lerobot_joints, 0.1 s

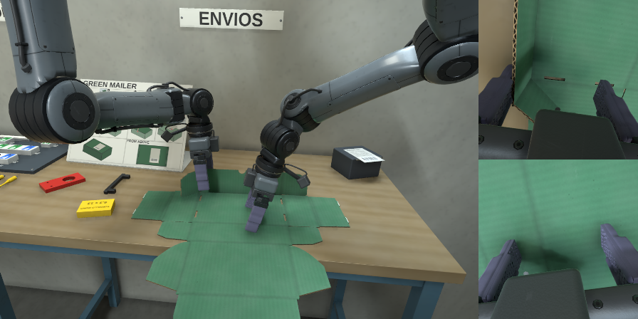R joints 47 23 -103 88 -45 -26 33, 285 -28 18, -8 24 -97, 95 33 0, 94. L joints -13 -6 -3 100 -28 -88 -42, 338 123 64, -3 -14 -99, -95 -30 7, 90. Torso joints 689. Base. Camera -339 -213 435, 87 31 -38, 35 -94 3
{"right_j1.pos": 46.9, "right_j2.pos": 23.1, "right_j3.pos": -103.1, "right_j4.pos": 88.2, "right_j5.pos": -45.2, "right_j6.pos": -25.7, "right_j7.pos": 33.2, "right_grip.pos": 99, "left_j1.pos": -13.1, "left_j2.pos": -6.3, "left_j3.pos": -3.3, "left_j4.pos": 99.7, "left_j5.pos": -28.4, "left_j6.pos": -87.9, "left_j7.pos": -41.7, "left_grip.pos": 96, "t1.pos": 688.9, "forward.pos": 0.0, "left.pos": 0.0, "turn_left.pos": 0.0}

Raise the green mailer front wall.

{"right_j1.pos": 46.1, "right_j2.pos": 22.9, "right_j3.pos": -103.5, "right_j4.pos": 86.9, "right_j5.pos": -43.8, "right_j6.pos": -25.6, "right_j7.pos": 32.6, "right_grip.pos": 100, "left_j1.pos": -14.7, "left_j2.pos": -7.0, "left_j3.pos": 0.0, "left_j4.pos": 99.8, "left_j5.pos": -29.3, "left_j6.pos": -87.6, "left_j7.pos": -43.4, "left_grip.pos": 95, "t1.pos": 687.5, "forward.pos": 0.0, "left.pos": 0.1, "turn_left.pos": 0.0}
